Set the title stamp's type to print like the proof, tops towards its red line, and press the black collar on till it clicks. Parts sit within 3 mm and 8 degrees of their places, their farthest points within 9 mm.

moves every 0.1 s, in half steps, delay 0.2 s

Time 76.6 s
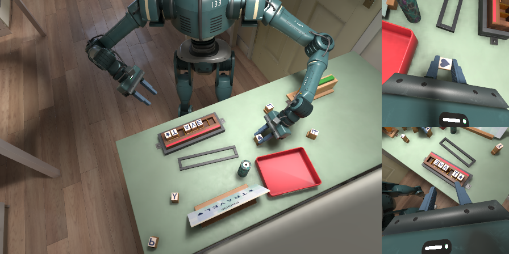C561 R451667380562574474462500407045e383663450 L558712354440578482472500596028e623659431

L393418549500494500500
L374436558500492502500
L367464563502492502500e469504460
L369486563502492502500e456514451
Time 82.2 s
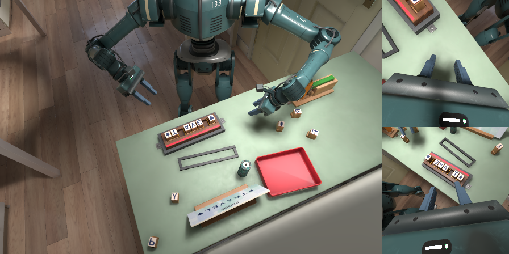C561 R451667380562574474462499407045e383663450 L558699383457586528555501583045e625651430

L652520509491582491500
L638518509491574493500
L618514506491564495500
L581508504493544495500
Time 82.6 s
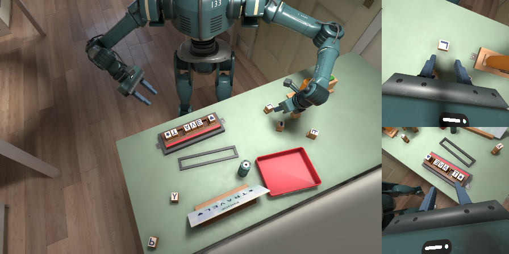C561 R451667380562574474462499407045e383663450 L590702386482590540592501539045e628648434

L545504503496524497500
L516502500500510498500
L504502500500504498500
L500502498
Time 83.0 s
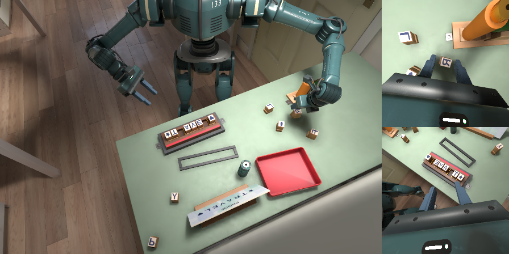C561 R451667380562574474462499407045e383663450 L608703387497592539600501507045e631646438

hold
hold
L500506500
L502512498500502500500
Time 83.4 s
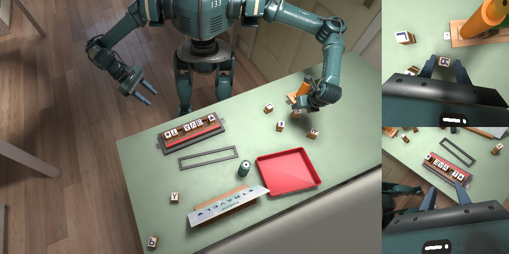C561 R451667380562574474462499407045e383663450 L608704387498592539600500505045e631646438

L504526498500504500500
L503536496500504500500e495506491
L502538498e495506491
L500532498500502500476e498502496
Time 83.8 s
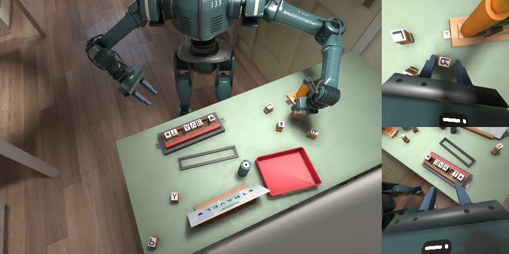C561 R451667380562574474462499407045e383663450 L609708387499592539600500503045e630647437

L500522500e498504498
hold
L500502500
hold
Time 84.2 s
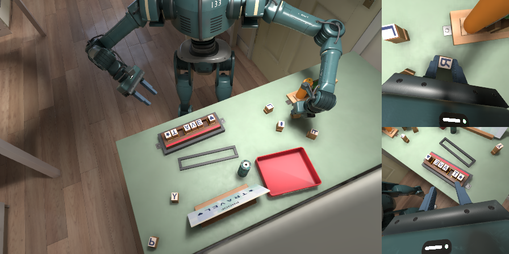C561 R451667380562574474462500407045e383663450 L609713386499592539600500502029e629648436

hold
L492492499500496500492
L480476498500492500500
L451442494500480500500
L420414488500468500500
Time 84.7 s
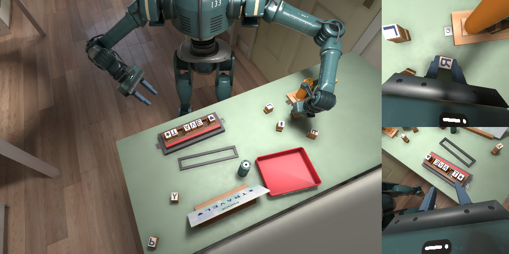C561 R451667380562574474462500407045e383663450 L608712386499592539600500504029e629648436

L389404484500456500500
L371414482500448502500
L363444481500444502500
L360474479500442502500
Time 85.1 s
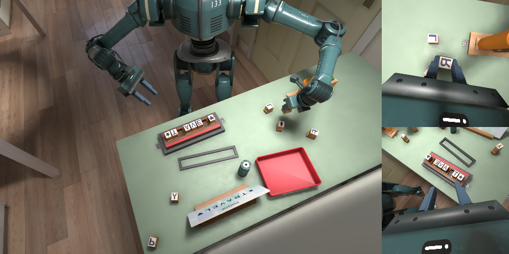C561 R451667380562574474462499407045e383662450 L589695383489592537596500529028e628646433

L360492477500442502500
L360498475500442502500e460514455
L362500475500442500500e456510453
L362500477500442500500
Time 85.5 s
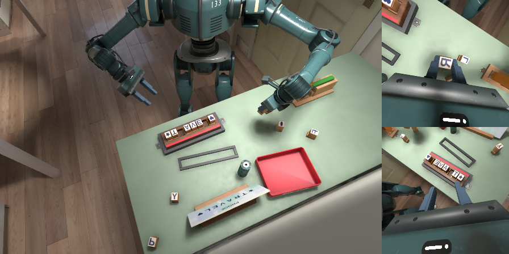C561 R451667380562574474462499407045e383662450 L560690379475592530577500564028e621648423

L362502477500442500500
L364502475498442502500
L364502473498442502500
L364502473498442502500
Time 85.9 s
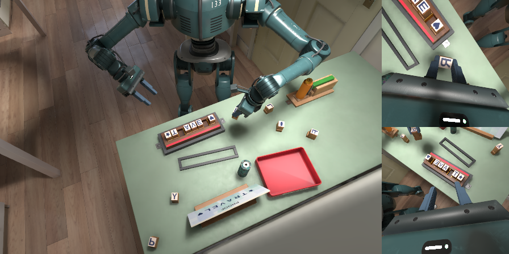C561 R451667380562574474462499407045e383663450 L531690374466592518545499590028e610651413

L364506473500442500500
L366510472500442500500
L368512472498442500500
L376516475498444500500
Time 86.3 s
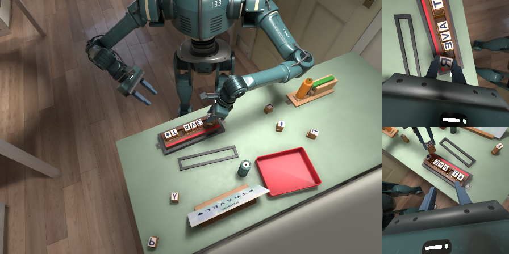C561 R451667380562574474462499407045e383663450 L503690369461592503505499600028e593653403

L395516479498454500500
L421516482498464500500
L454514488498478500500
L481512492
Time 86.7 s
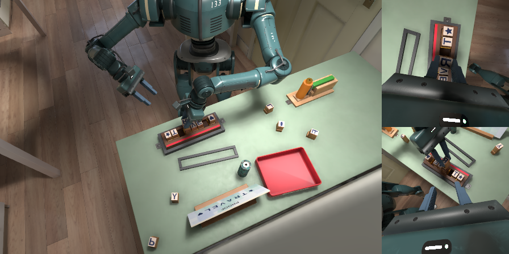C561 R451667380562574474462499407045e383663450 L479693365463592489470499595028e572654397

L496508497
L500506498500498500500
hold
hold
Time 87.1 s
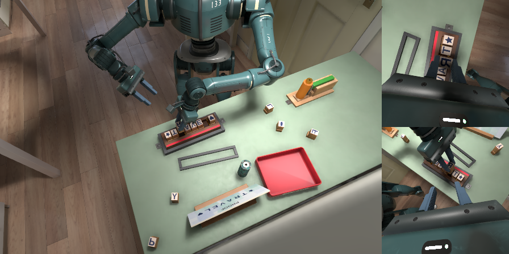C561 R451667380562574474462499407045e383663450 L475695364464592486463500593028e565654396

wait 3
L502502500
L502506502
L500510502
L500510502
L500512500
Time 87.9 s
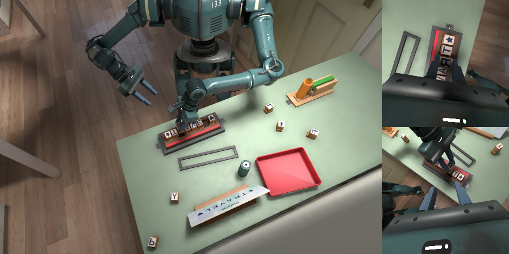C561 R451667380562574474462500407045e383663450 L475696364464592486463500593028e566655396

L500512500
L500512500
L500510500
L500512500
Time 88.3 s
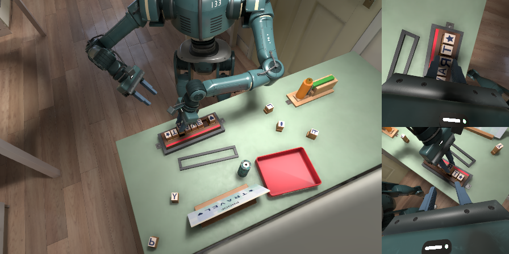C561 R451667380562574474462500407045e383663450 L475698364464592486463500593028e566656397

L500512500
L500512500
L500510500
L500510500
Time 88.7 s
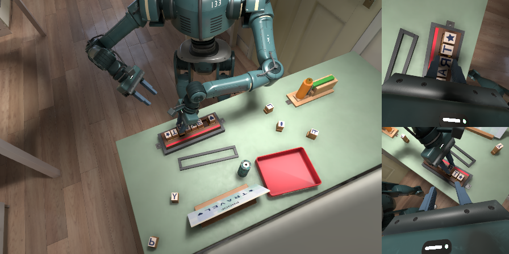C561 R451667380562574474462499407045e383663450 L475701364464592485463500593028e566657397

L500510500
L500512500
L500512500
L500512500
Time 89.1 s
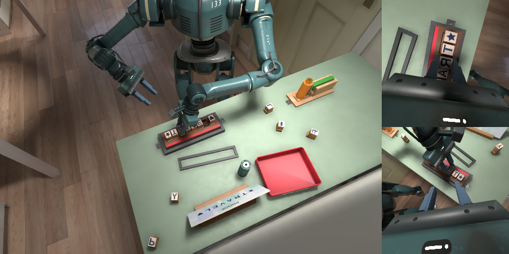C561 R451667380562574474462499407045e383663450 L475703364464592486463500593028e566658397

L500512502
L500512502
L500510500
L500508500
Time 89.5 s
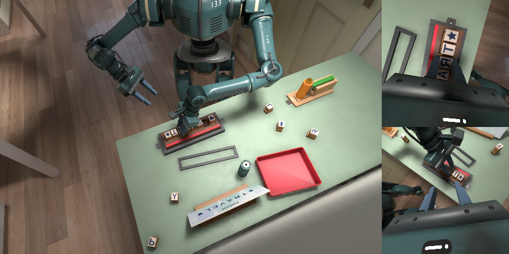C561 R451667380562574474462500407045e383663450 L475705364464592485463500593028e566659398

L500504500
hold
hold
L500500500500500500517
L500498500
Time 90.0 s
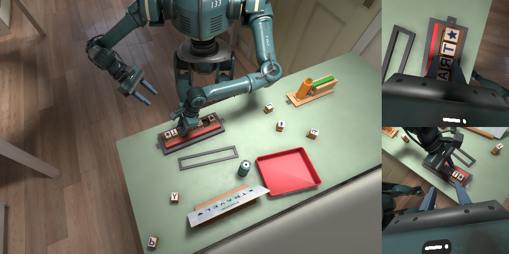C561 R451667380562574474462499407045e383663450 L475707364464592485463500593028e566660398

L500488500
L502478500
L504464501500502500500
L513456504500506500500
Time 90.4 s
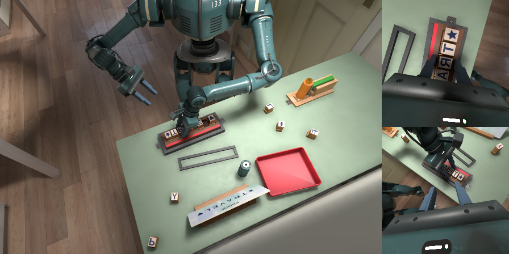C561 R451667380562574474462500407045e383663450 L475706364464592486463500593045e566660398

L535466510498516502500
L565484518499528506500
L596496528499540508500
L615498536499550510500
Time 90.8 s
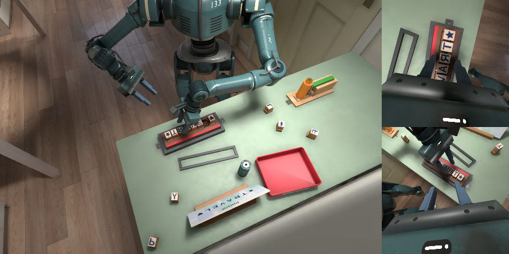C561 R451667380562574474462500407045e383663450 L478699365462592487468500595045e570656397

L626498541499554510500
L628500541501556510500
L630502540503556510500
L630502542503558510500
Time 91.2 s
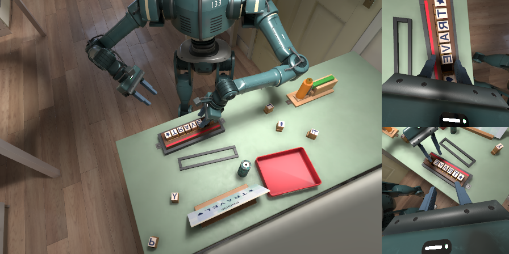C561 R451667380562574474462500407045e383663450 L501698372454589500500500600045e594658404

L632504542505558509500
L634506542505556509500
L636510542507556509500
L636514542509556507500
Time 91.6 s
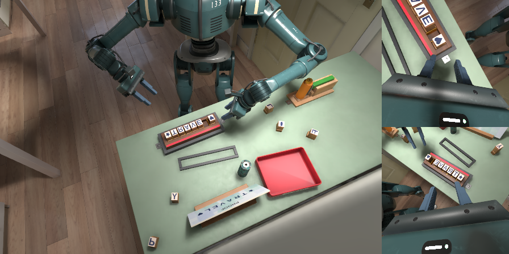C561 R451667380562574474462500407045e383663450 L528698380452585521540500592045e612657417

L636516542509558507500
L634516540509556507500
L621512535509550505500
L600510530508540503500
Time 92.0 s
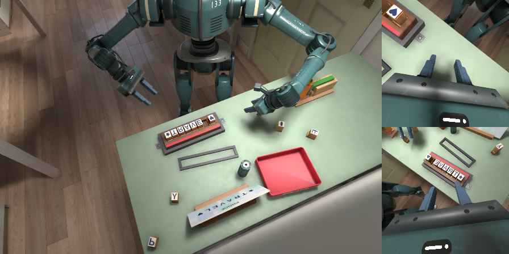C561 R451667380562574474462500407045e383663450 L556700389459581542572500569045e622654427

L567506518506528501500
L535504510504514500500
L512502502502506498500
hold
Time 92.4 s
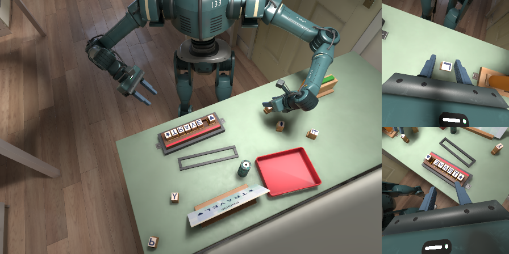C561 R451667380562574474462499407045e383663450 L577702395470577557589501546045e626652432

L500500500
hold
hold
hold
L500504500
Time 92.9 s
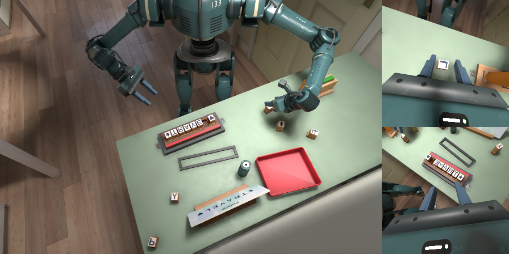C561 R451667380562574474462499407045e383663450 L578702395472577558590500543045e626652432

L500512500
L500526500500498502500
L500536500
L500538500
L500532500500500500476
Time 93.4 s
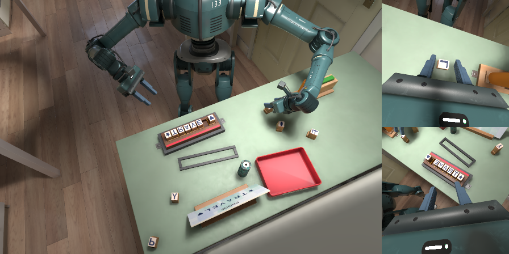C561 R451667380562574474462499407045e383663450 L578706395471576558590500544045e625653432

L500520500
hold
L500502500
hold
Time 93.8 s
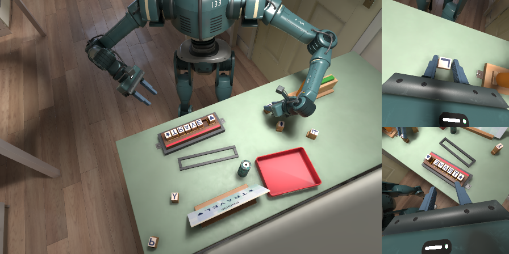C561 R451667380562574474462500407045e383663450 L578712396471576558590500544030e625655431

hold
L500500500500500498492
hold
L500502500500500500500
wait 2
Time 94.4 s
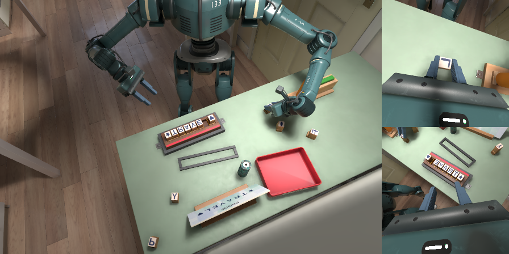C561 R451667380562574474462500407045e383663450 L578712395472577558590500544028e625655431

L492490499500496500500
L477476495500488500500
L446442487500470500500e506480499
L413414479500452500500
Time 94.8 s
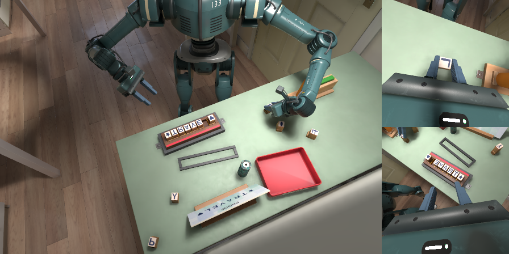C561 R451667380562574474462499407045e383663450 L578711395471576558589500545028e625655431

L382404472500436500500
L361414467500426500500
L350444462500420502500
L350474460500418502500
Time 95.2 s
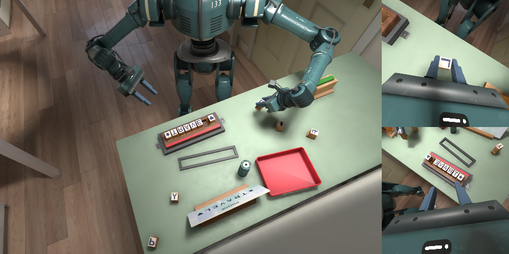C561 R451667380562574474462500407045e383663450 L561696391455577546571500570028e625652431

L354496458498416502500
L356504457498416502500
L362512459498420502500e447516446
L375518463498428502500
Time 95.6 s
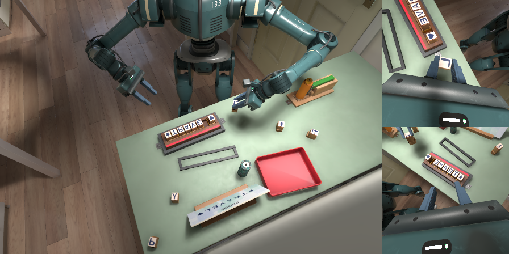C561 R451667380562574474462500407045e383663450 L531689383438577514521499598028e621653425

L404518472498444502500
L435518482498462502500
L468512488498480500500
L489508495
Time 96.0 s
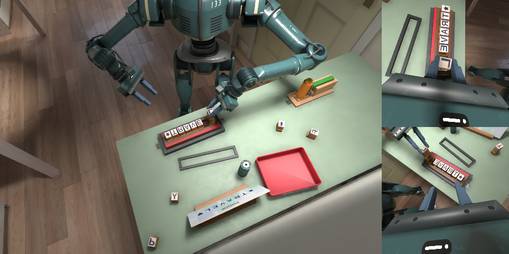C561 R451667380562574474462500407045e383663450 L506692376439577482472499596028e609657414

L500504498500498500500
hold
hold
hold
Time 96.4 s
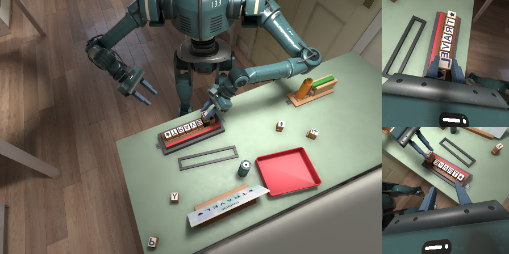C561 R451667380562574474462499407045e383663450 L501694375440577476463500593028e605659412

hold
L500504500
L500508498
L500510498
L500510500
L500510500
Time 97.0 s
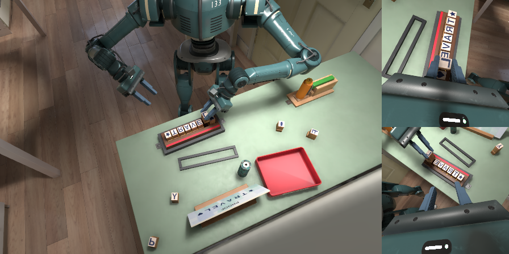C561 R451667380562574474462500407045e383663450 L502694374440577476463500593028e605660412

L500512500
L500512500
L500512500
L500510500
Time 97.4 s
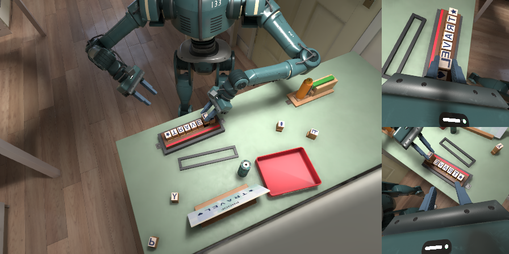C561 R451667380562574474462499407045e383663450 L502697374440577476463500593028e605661413

L500510500
L500512500
L500512500
L500512500
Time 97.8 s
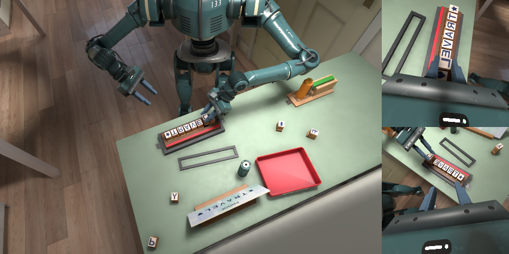C561 R451667380562574474462499407045e383663450 L502699374440577476463500593028e605662413

L500510500
L500512500
L500512500
L500512500
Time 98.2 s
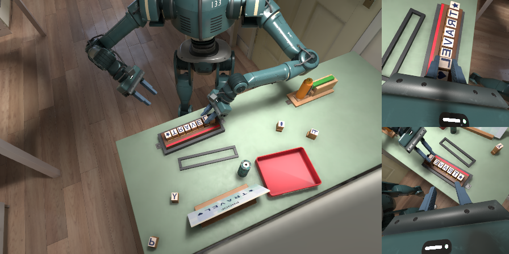C561 R451667380562574474462499407045e383663450 L502702374440577476463500593028e605663414

L500510500
L500510500
L500512500
L500510500
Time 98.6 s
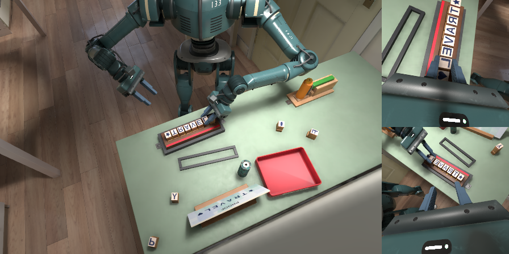C561 R451667380562574474462499407045e383663450 L502704374440577476463500593028e605664414

hold
hold
L500502500500500500517
L500498500
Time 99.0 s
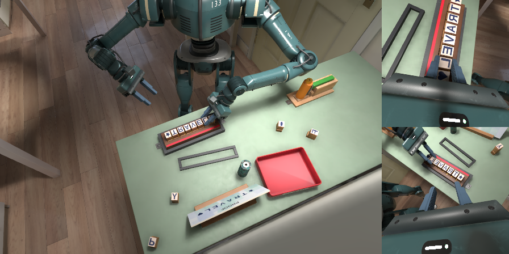C561 R451667380562574474462499407045e383663450 L501705374440577476463500593028e605665414

L500490500
L500474500
L500454496
L499438488
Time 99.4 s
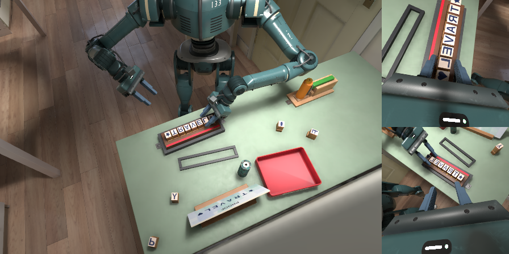C561 R451667380562574474462500407045e383663450 L501704374440577476463500593045e605664414

L495450460500504500500
L491474429500510500527e474476471
L487506393500514500500e451488464
L486528369500516500500
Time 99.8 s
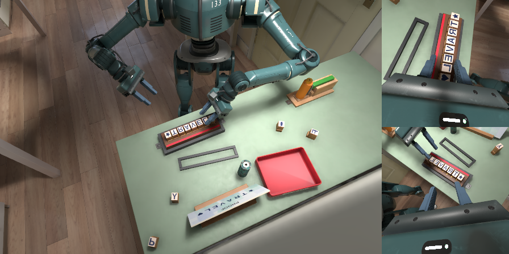C561 R451667380562574474462499407045e383663450 L501694369440577477465500594045e604660412

L486550369500516500500
L488558385500514500500
L490550421498510500500
L495532456
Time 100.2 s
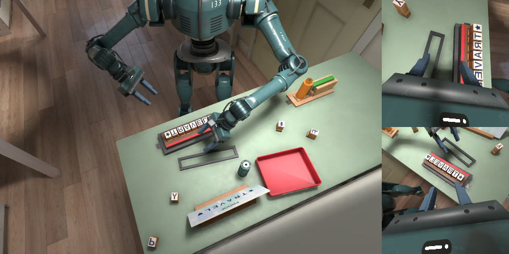C561 R451667380562574474462499407045e383663450 L498701343437577485476499597072e590660404

L500516484
hold
hold
L500500500
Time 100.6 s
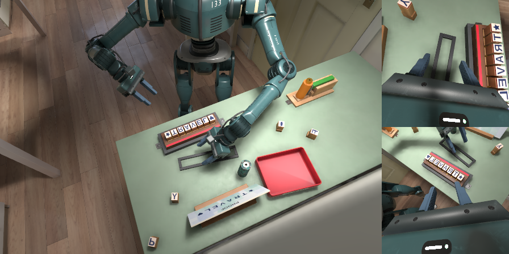C561 R451667380562574474462499407045e383663450 L497706335437576487479500598072e580661401

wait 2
L502502500
L502508500
L504520501
L504530501
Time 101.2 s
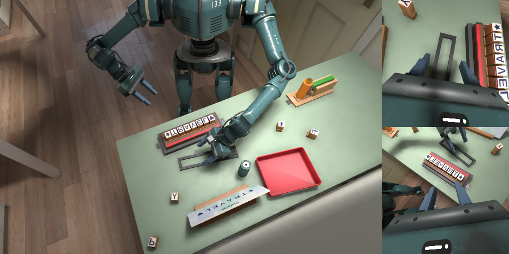C561 R451667380562574474462500407045e383663450 L497707335437576486479500598072e580662401

L504538500
L502542500500502500490
L500536500
L500524500
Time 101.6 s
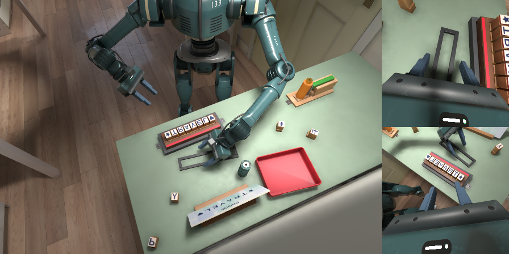C561 R451667380562574474462499407045e383663450 L498713335437576486479500598072e579664402

L500514500
L500508500
hold
hold
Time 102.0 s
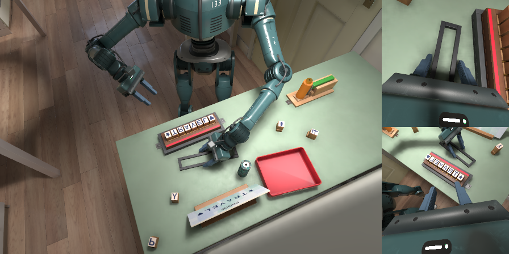C561 R451667380562574474462499407045e383663450 L498718335437576487480500598062e578666402

L500500500500498500483
hold
hold
L502500500
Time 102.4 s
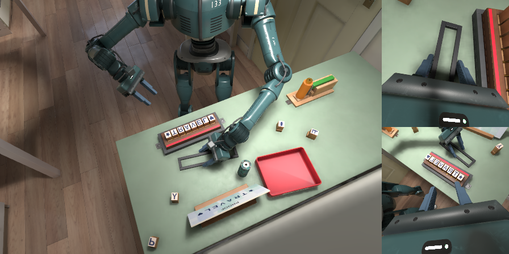C561 R451667380562574474462499407045e383663450 L498718335437576486479500598056e578667402

hold
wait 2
L497490504
L492474513
L482442534500496500500
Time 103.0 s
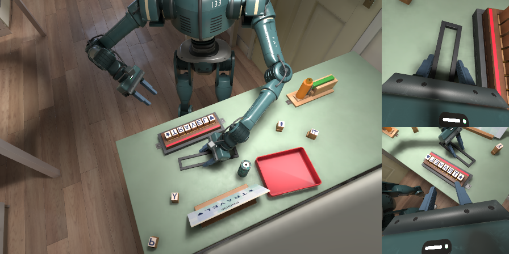C561 R451667380562574474462500407045e383663450 L498718335437576486479500598056e578667403

L471416556500492500500
L461414577502488500500
L455430588502486500500
L451460591502486500500
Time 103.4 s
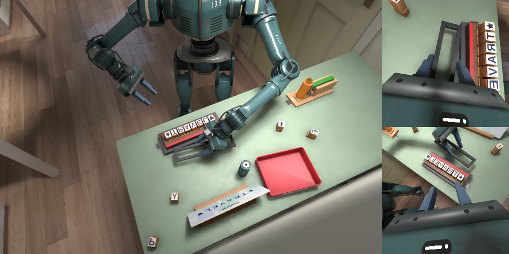C561 R451667380562574474462500407045e383663450 L493705344438576483475501597056e584663402

L454486586500486500500
L464502567500490502500
L475508545502492502500
L487508524
